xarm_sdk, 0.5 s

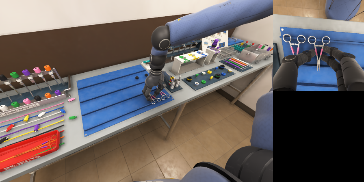R 576 -240 24, 0 0 -100, -22 97 0, 18, tips 0 -20 176, 15 23 178, -15 18 178. Base. Head -14 44. Camera 135 -26 538, 69 -17 -70, -24 -97 0
arm.set_servo_cartesian([576.3, -240.5, 24.1, -179.9, 0.3, -167.1])
arm.set_gripper_position(103)
arm.move_thumb(0.0, -20.4, 176.4)
arm.move_index(15.2, 22.9, 177.8)
arm.move_middle(-15.2, 18.1, 177.9)
base.move(0.0, 0.0, 0.0)
head.move(-14.1, 44.1)

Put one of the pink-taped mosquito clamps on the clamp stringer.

arm.set_servo_cartesian([576.7, -240.3, 33.9, -179.9, 0.3, -167.1])
arm.set_gripper_position(6)
arm.move_thumb(0.0, -13.2, 175.0)
arm.move_index(15.2, 17.0, 176.7)
arm.move_middle(-15.2, 13.8, 176.5)
head.move(-14.0, 44.2)
